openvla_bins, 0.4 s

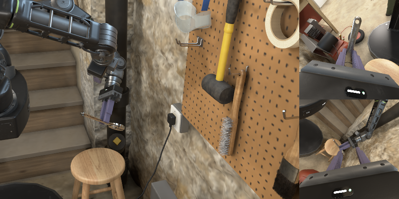R -158 -90 1108, -15 24 96, 38 -88 28, 48. L -184 85 1364, -16 90 -40, -64 21 74, 22. Camera 1460, 5 -89 -45

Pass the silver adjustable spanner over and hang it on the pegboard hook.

126 135 126 166 148 163 111 142 99 82 73 122 126 0
